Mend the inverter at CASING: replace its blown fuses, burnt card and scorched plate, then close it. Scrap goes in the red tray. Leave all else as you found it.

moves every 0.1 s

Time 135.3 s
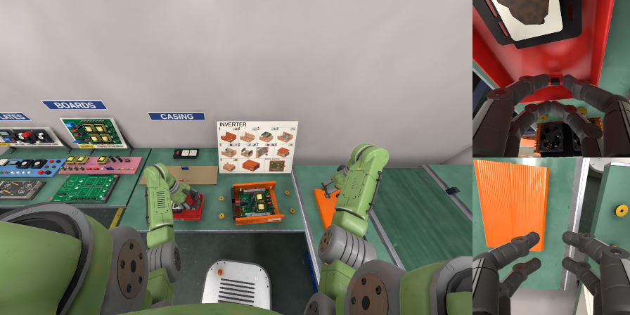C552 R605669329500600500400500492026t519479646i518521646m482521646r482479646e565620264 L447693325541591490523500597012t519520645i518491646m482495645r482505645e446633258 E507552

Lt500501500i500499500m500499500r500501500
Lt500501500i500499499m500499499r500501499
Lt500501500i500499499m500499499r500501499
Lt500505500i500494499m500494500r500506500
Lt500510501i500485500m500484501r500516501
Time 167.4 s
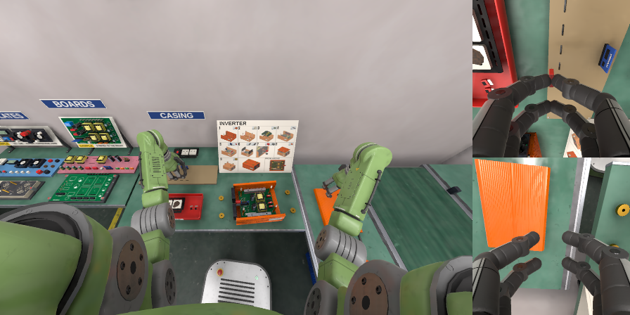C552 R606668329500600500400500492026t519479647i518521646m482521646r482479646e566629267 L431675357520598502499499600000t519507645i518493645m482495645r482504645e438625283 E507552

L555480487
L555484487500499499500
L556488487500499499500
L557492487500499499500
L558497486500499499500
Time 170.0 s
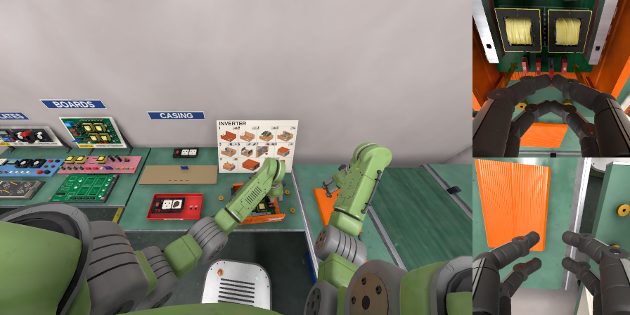C552 R606668329500600500400500492026t519479647i518521646m482521646r482479646e566629267 L543684331522597505491497600000t519507645i518493645m482495645r482504645e475635274 E507552

hold
hold
L498499500
L497499500
hold
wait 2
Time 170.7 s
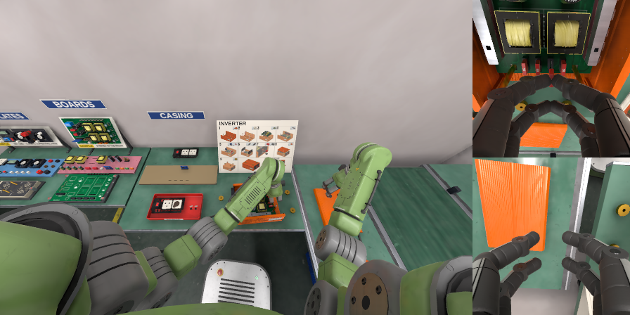C552 R606668329500600500400500492026t519479647i518521646m482521646r482479646e566629267 L543684331522597505491497600000t519507645i518493645m482495645r482504645e475635274 E507552

L499507499499501500500
L499513499497501499500
L498509500498501499500
L499502500
hold
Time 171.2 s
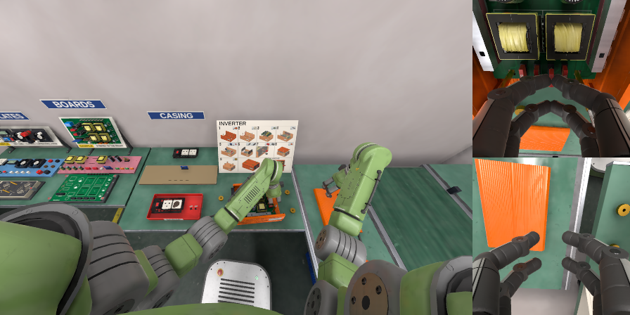C552 R606668329500600500400500492026t519479647i518521646m482521646r482479646e566629267 L543688331523597502492499600000t519507645i518493645m482495645r482504645e475636275 E507552

hold
hold
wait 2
L499501499
L499501499501500500500
L499501499
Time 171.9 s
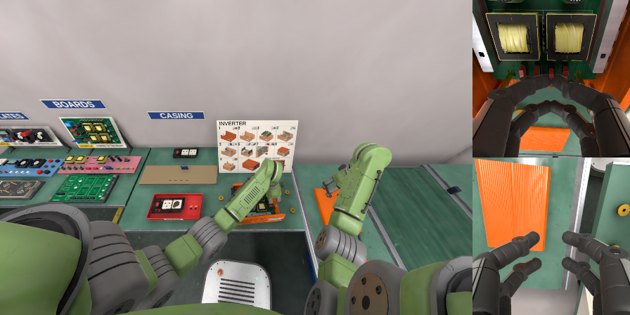C552 R606668329500600500400500492026t519479647i518521646m482521646r482479646e566629267 L543688331523597503492499600000t519507645i518493645m482495645r482504645e475636275 E507552

L499501499
L499502499
L499505499
L498507498
hold
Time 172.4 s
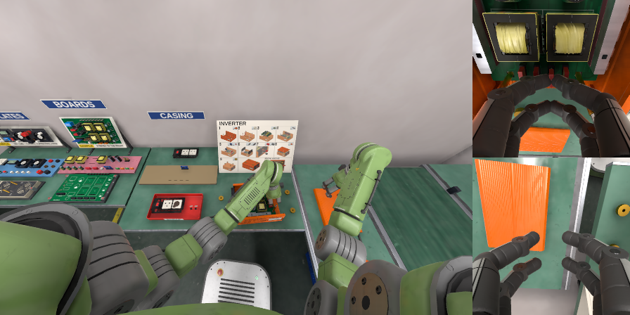C552 R606668329500600500400500492026t519479647i518521646m482521646r482479646e566629267 L543689332523597504492498600000t519507645i518493645m482495645r482504645e475636275 E507552

L498506498
hold
hold
L498509498499500501500
L497512498
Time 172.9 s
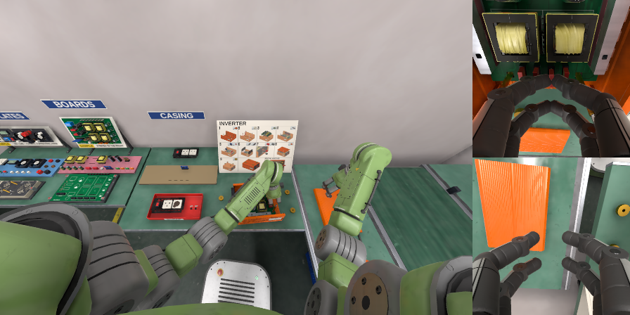C552 R606668329500600500400500492026t519479647i518521646m482521646r482479646e566629267 L543690332522597503492498600000t519507645i518493645m482495645r482504645e475636276 E507552

L497514497
L496515497
L496517496
L496519496
hold
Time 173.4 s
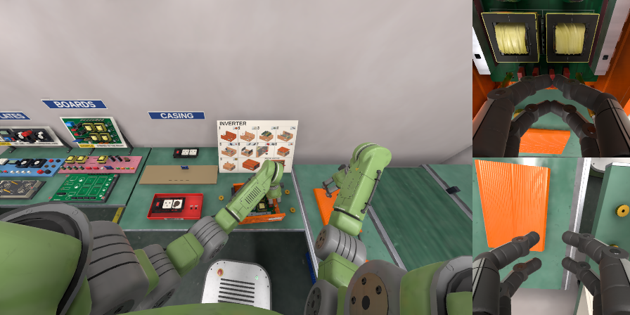C552 R606668329500600500400500492026t519479647i518521646m482521646r482479646e567629268 L544690333522598503492498600000t519508645i518494644m482495645r482504645e476636277 E507552

hold
L495520496
L495521496
L495522496
L495520496
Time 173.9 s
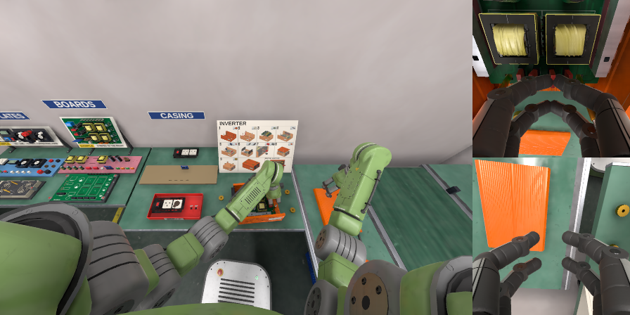C552 R606668329500600500400500492026t519479647i518521646m482521646r482479646e567629268 L543691332522598503492498600000t519508645i518494644m482495645r482504645e476636276 E507552

hold
L494520496
L495520496
L496520496
hold
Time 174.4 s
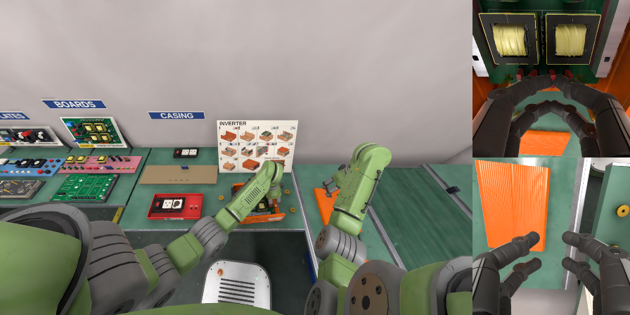C552 R606668330500600500400500492026t519479647i518521646m482521646r482479646e567629268 L543691333521598503492498600000t519508645i518495644m482495645r482504645e476636277 E507552

hold
L495520496
hold
hold
hold
hold
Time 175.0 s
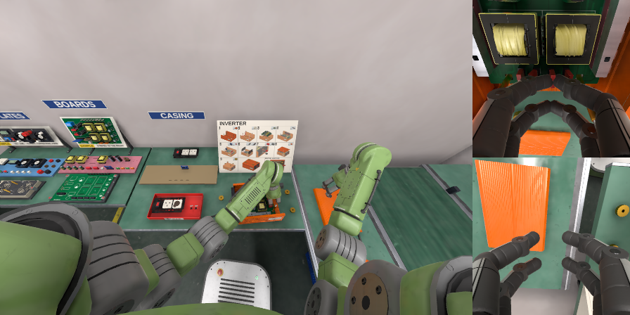C552 R606668330500600500400500492026t519479647i518521646m482521646r482479646e567629268 L543691333521598503492498600000t519508645i518494644m482495645r482504645e476636277 E507552

R492500501 L497513497t500480489i500527484m500528482r500472481
R483501500 L498507498t500495498i500507497m500507497r500492497
R468501499 L499501499t500501500i500499500m500499500r500501500
R455500498 L499495500t500501500i500499500m500499500r500501500
R448500497 L499488499501500499500t500502500i500499500m500499500r500501500
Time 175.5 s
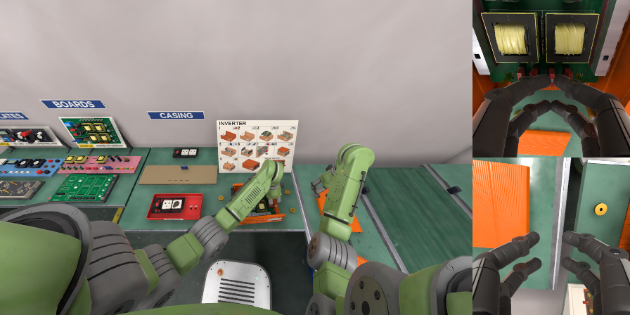C552 R590668328500600500400500492026t519479647i518521646m482521646r482479646e560631263 L543689331521598502492499600002t519510645i518492644m482492646r482507646e475636275 E507552

R445500496 L499479499t500503500i500499500m500499500r500502500
R443501496 L499467499i500498500m500497499r500503499
R443501497 L497459500500500500500t500502501i500497501m500495500r500506500
R443502497 L485462502i500496502m500495501r500506501
R444502497 L470472504499500501500t500501501i500496502m500496501r500505501
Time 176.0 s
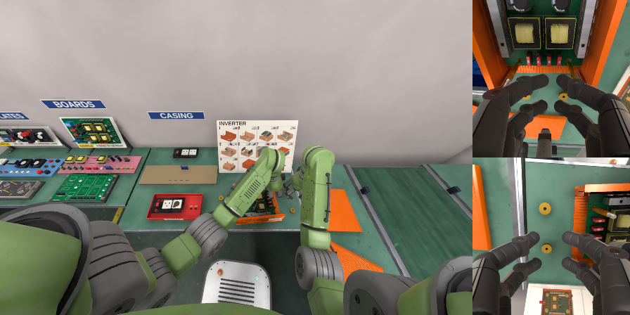C552 R560669327501600500400501492026t519479647i518521646m482521646r482479646e550634256 L539672332521598503492498600009t519513646i518488646m482488646r482513646e475632276 E507552

R443502497 L455485507i500497501
R443501498 L444495509t500501500
R443501498 L438499509500500501500m500499500
R444501497 L436499508500500502500i500499500
R444501497 L435500508
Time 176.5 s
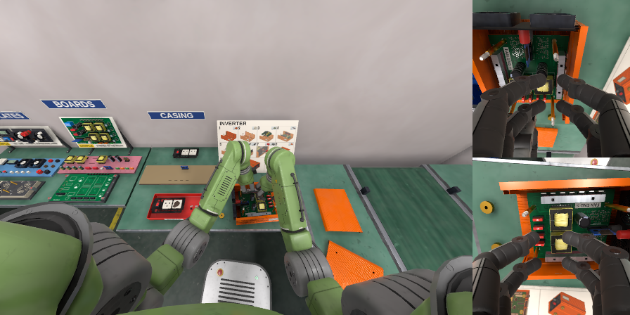C552 R530670326501600500400501492026t519479647i518521646m482521646r482479646e544635255 L508669337520598503492499600012t519514646i518486646m482486646r482514647e463632272 E507552

R444502497 L435500507499500502500
R445502497 L434500506
R446501497 L433500505
R451500498 L432499503
R459500498 L432499501500500502500
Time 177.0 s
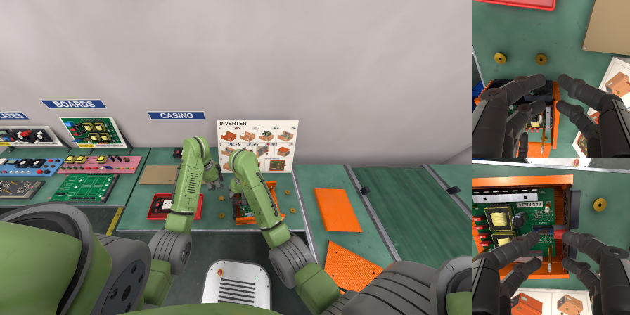C552 R501671325501600500400501492026t519479647i518521646m482521646r482479646e536636261 L472668341520598502492499600013t519514646i518486646m482486646r482514647e452630266 E507552

R472500498 L433500500
R484500498 L436500499499500502500
R494499499 L443499498
R499499500 L453499498
L467500498500500502500
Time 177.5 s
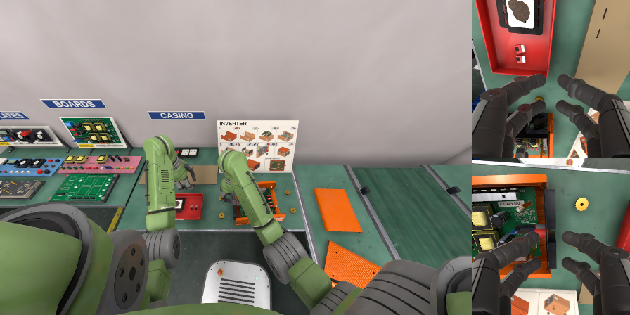C552 R495671325500600500400500492026t519479647i518521646m482521646r482479646e532636263 L442668341519598502492500600013t519514646i518486646m482486646r482514647e447626266 E507552

L480500498
L491499499
L498499499
hold
hold
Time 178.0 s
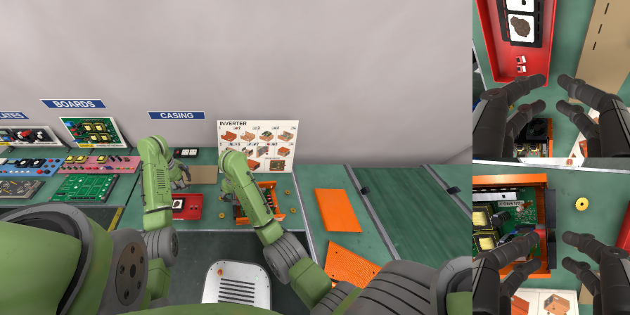C552 R495671325500600500400500492026t519479647i518521646m482521646r482479646e532636263 L438668340517598502492500600013t519514646i518486646m482486646r482514647e445625267 E507552

hold
hold
L502499499
L503499499
hold
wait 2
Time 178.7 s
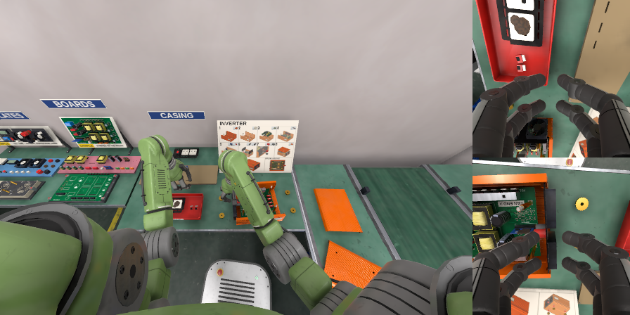C552 R495671325500600500400500492026t519479647i518521646m482521646r482479646e532636263 L439668340517598502492500600013t519514646i518486646m482486646r482514647e446625267 E507552

R501505498
R501511498
R501519499500499500500
R500525499
R500524499
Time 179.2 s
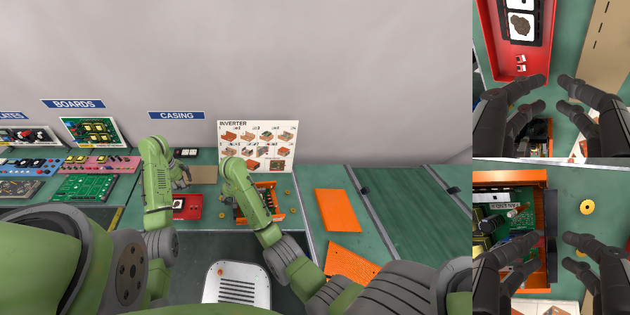C552 R495680325500600500400500491026t519479647i518521646m482521646r482479646e532642263 L439668340517598502492500600013t519514646i518486646m482486646r482514647e446625267 E507552

R500519499t500504499i500498500m500498500r500502500
R501510499t500506499i500495500m500495500r500504500
Rt500505500r500504500
Rt500504500i500495500m500495500r500504500
Rt500504500i500495500m500495500r500504500
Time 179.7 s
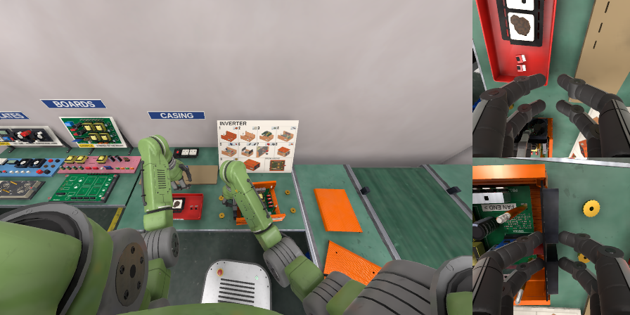C552 R495684325500600500400500491015t519485647i518516647m482516647r482484646e533644262 L439668340517598502492500600013t519514646i518486646m482486646r482514647e446625267 E507552

Rt500499500i500495500m500495500r500504500
Rt500499500i500500499m500500499r500505500
Rt500508497i500490496m500490496r500509496
Rt500521491i500473486m500473486r500527486
Rt500530483i500459474m500459474r500540474
Rt500531481i500457470m500457470r500542471
hold
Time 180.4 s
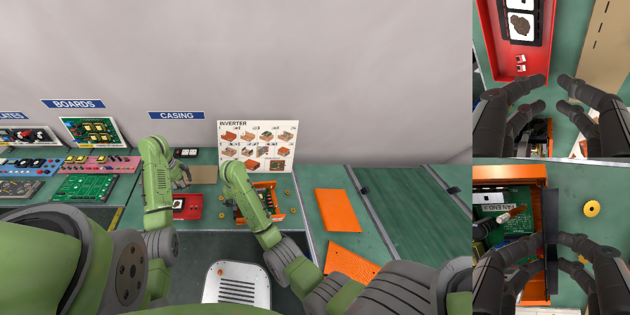C552 R495684325500600500400500491010t519487646i518513646m482513646r482487646e533644262 L439668340517598502492500600013t519514646i518486646m482486646r482514647e446625267 E507552

hold
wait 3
R500498499
R500493499
R501486499
R501477499
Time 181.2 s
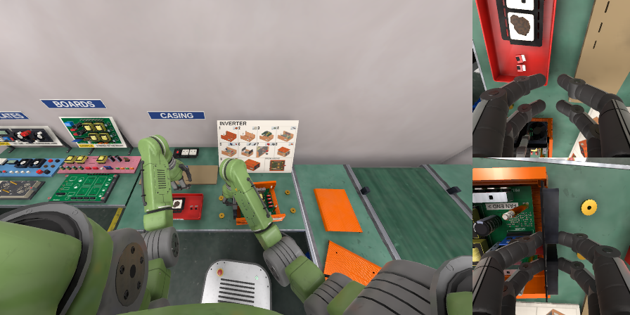C552 R495680325500600500400500491010t519487646i518513646m482513646r482487646e533643262 L439668340517598501492500600013t519514646i518486646m482486646r482514647e446625266 E507552

R500472499
R500474499
R501476499
R501467499
R504459501
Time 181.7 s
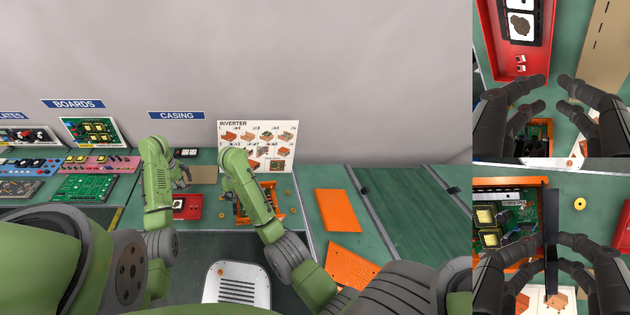C552 R495664325500600500400500491010t519487646i518513646m482513646r482487646e532632263 L439668340517598501492500600013t519514646i518486646m482486646r482514647e446625267 E507552

R518468508 L501499498
R533482517
R545493520
R553497518
R558499511
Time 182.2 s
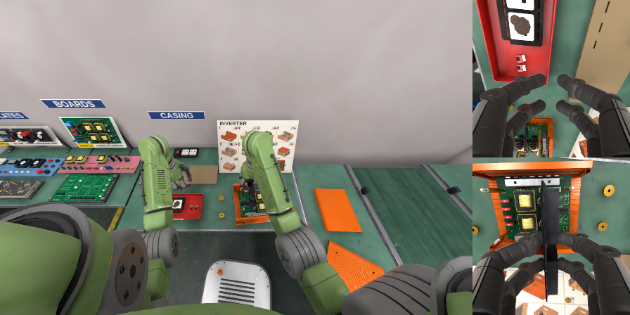C552 R517658334500600500400500491010t519487646i518513646m482513646r482487646e538623265 L439668340517598501492500600013t519514646i518486646m482486646r482514647e446625266 E507552

R560498503
R561499494
R559500488 L500499498
R546506488
R530512490
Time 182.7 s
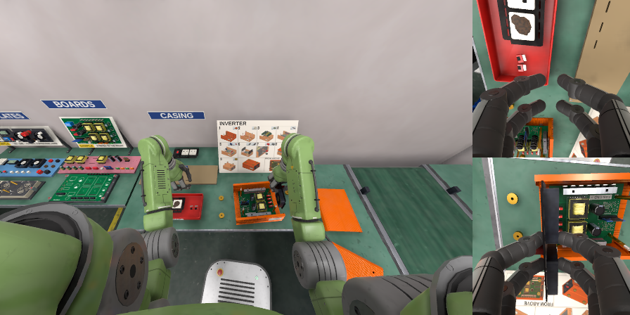C552 R545660330499600500400499491010t519487646i518513646m482513646r482487646e547623259 L439668340517598502492500600013t519514646i518486646m482486646r482514647e445625267 E507552

R514510495
R504503498
hold
hold
hold
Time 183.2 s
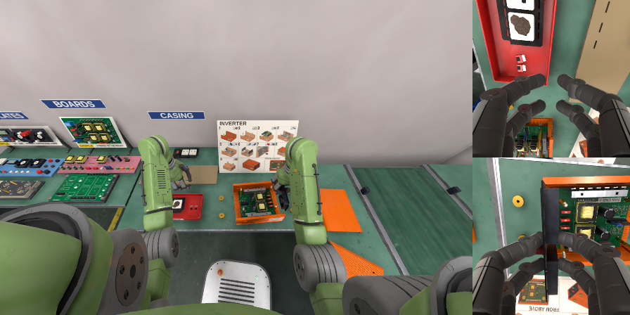C552 R548662329500600500400500491010t519487646i518513646m482513646r482487646e548625257 L439668340517598501492500600013t519514646i518486646m482486646r482514647e446625266 E507552

hold
R500509499
R500517499
R500516499
R500511499
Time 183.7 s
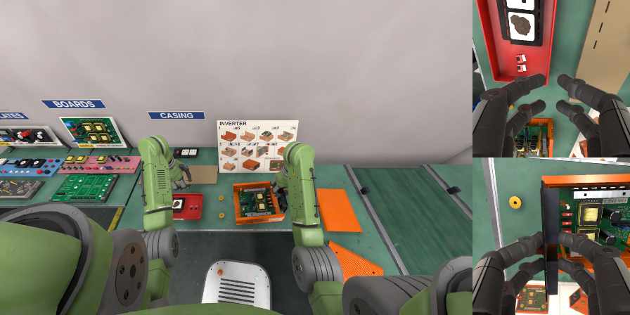C552 R548668329500600500400500491010t519487646i518513646m482513646r482487646e548629256 L439668340517598501492500600013t519514646i518486646m482486646r482514647e445625266 E507552

R500510499
R500509499
R500505499
hold
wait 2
R500502499 Lm500501500r500499500
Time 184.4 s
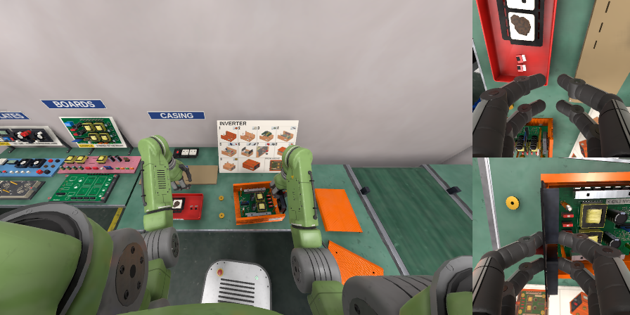C552 R547671329500600500400500491010t519487646i518513646m482513646r482487646e548632256 L439668340517598502492500600013t519514646i518486646m482486646r482514647e445625266 E507552

R500506499 Lt500492497i500512496m500512495r500487495
R500512499 Lt500499500i500501500m500502500r500498500
R500516499 Lt500495498i500508497m500508497r500491496
R501519499 Lt500485493i500521489m500522489r500478488
R501519499 Lt499500500i500501500m500501500r500499500
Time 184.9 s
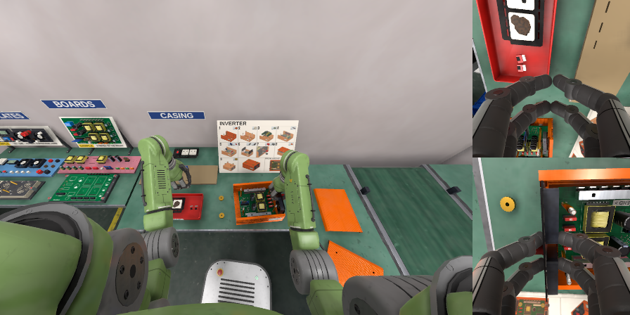C552 R547679330500600500400500491010t519487646i518513646m482513646r482487646e548636255 L439668340517598502492500600000t519507644i518495643m482494644r482505643e445625266 E507552

R500516499 Lt500499500i500503500m500505499r500495499
R500511499t500524487i500466479m500466479r500532481 Lt500505503i500493504m500494503r500506503
R500505499t500508497i500487495m500487495r500512496 Lt500503502i500494503m500495502
Rt500499500i500500501m500500501r500500501
R500499499t500499500i500501500m500501500r500499500
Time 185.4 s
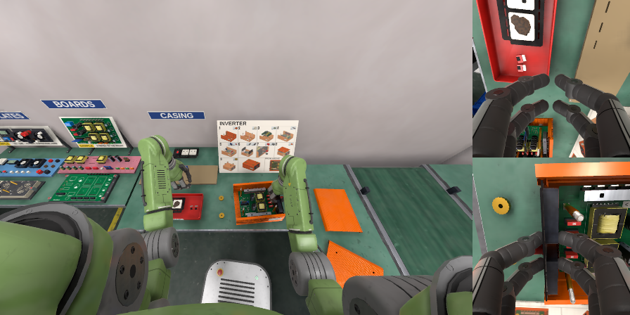C552 R547684330500600500400500491013t519486646i518514647m482514646r482485647e548639254 L439668340517598502492500600006t518511646i518489647m482489646r482510646e445625267 E507552

Rt500499499i500501499m500501499r500499499
Rt500499499i500502499m500502499r500499499
Rt500496500i500505500m500505500r500496500
Rt500495500i500505500m500506500r500495500
Rm500504500
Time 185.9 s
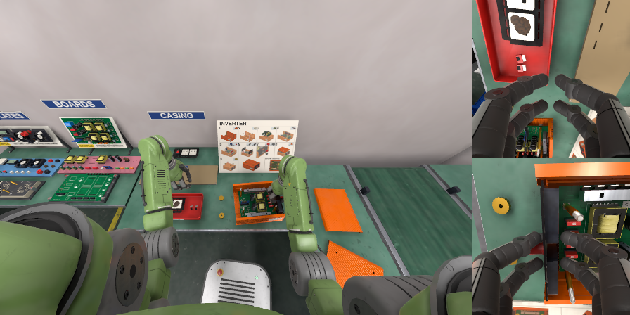C552 R547684330500600500400500491024t519480646i518520646m482520646r482480646e548639254 L439668340517598502492500600007t518511646i518489647m482488647r482511647e445625267 E507552

Rt500498500i500502500m500502500
L501499499
L507500500
L516500501500499499500
R501495499 L530500503
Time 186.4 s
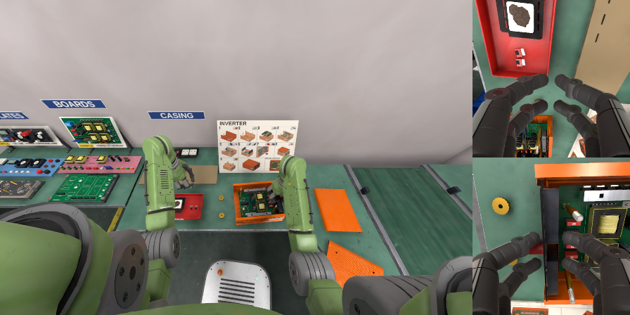C552 R547684330500600500400500491026t519479646i518521646m482521646r482479646e548639254 L444668341518598502491500600007t518511646i518489647m482488647r482511647e446626267 E507552

R501488499 L543500503500500498500
R500478499 L552500502501500497500
R502471499 L556501500501500496500
R514471499 L558501497500500496500
R529477499 L559501493500500497500
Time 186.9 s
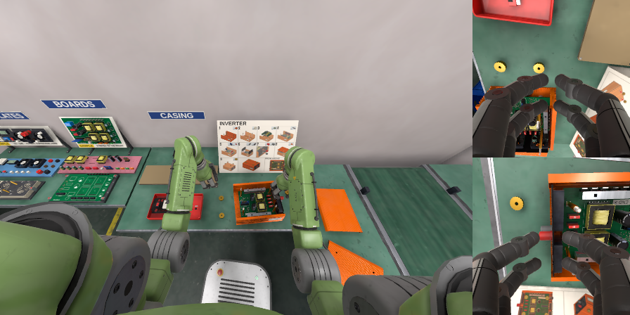C552 R552672330500600500400500491026t519479646i518521646m482521646r482479646e548633256 L473669341522597502491500600007t518511646i518489647m482488647r482511647e451630267 E507552

R544486500 L558501488501500497500
R556494499 L557500485501499496500
R561497499 L555500482500499496500
R561498500 L552501479500500496500
R559498500 L547502478500500496500
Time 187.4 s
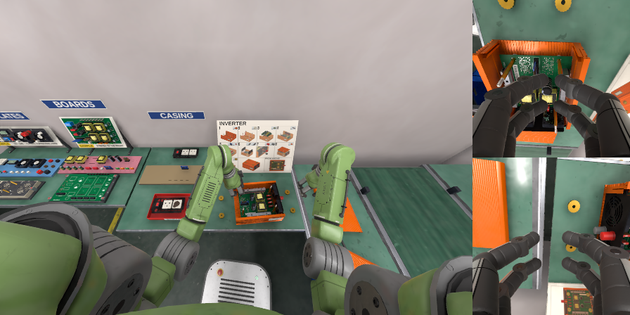C552 R582669330499600500400499491026t519479646i518521646m482521646r482479646e555629260 L503670332527596503491500600007t518511646i518489647m482488647r482511647e456635265 E507552

R557497500 L541504478500500496500
R551497499 L529515484
R541498499 L516524490500500498500
R528498500 L506517495
R517498500
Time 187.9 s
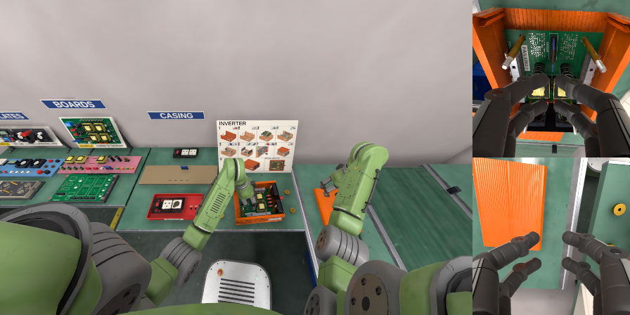C552 R604668330499600500400499491026t519479646i518521646m482521646r482479646e565626266 L514677326530595503490500600007t518511646i518489647m482488647r482511647e456640261 E507552

R506499499
R501499499
hold
hold
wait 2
R498499499 L498500500
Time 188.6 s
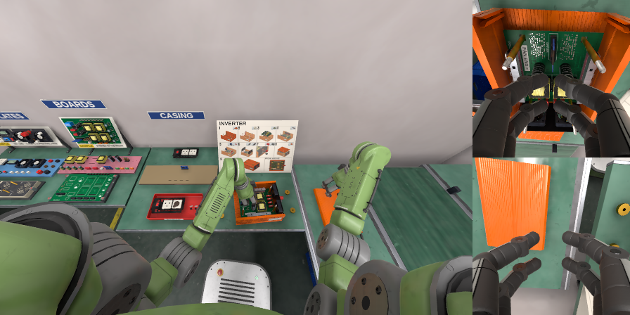C552 R606668330500600500400500491026t519479646i518521646m482521646r482479646e566625267 L514677326531595503490500600007t518511646i518489647m482488647r482511647e456640261 E507552

R497499500
hold
hold
Re497484496
Re497485496
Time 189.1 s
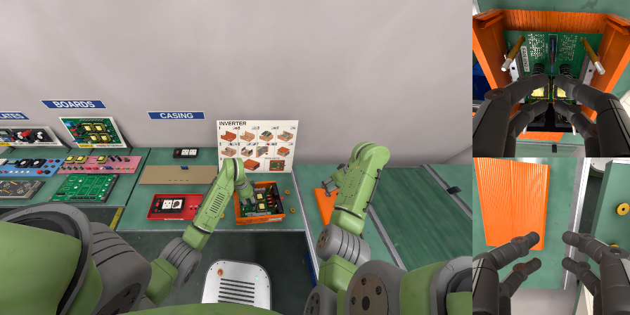C552 R605668330500600500400500491026t519479646i518521646m482521646r482479646e566625266 L514677326531595503490500600007t518511646i518489647m482488647r482511647e456640261 E507552

hold
hold
L499508499
L499516500
L499516500
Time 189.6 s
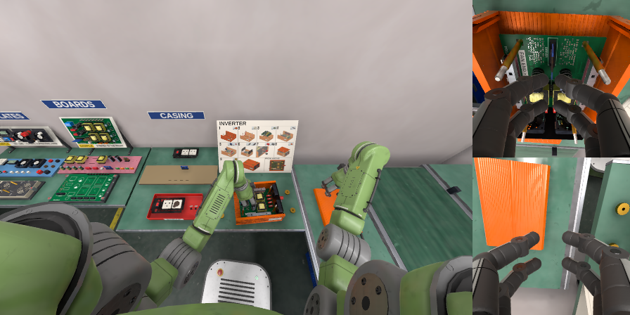C552 R605668330500600500400500491026t519479646i518521646m482521646r482479646e566625266 L514682327531595502491500600007t518511646i518489647m482488647r482511647e456641261 E507552

L499512500
L499510499
L499508499
L498506499
hold
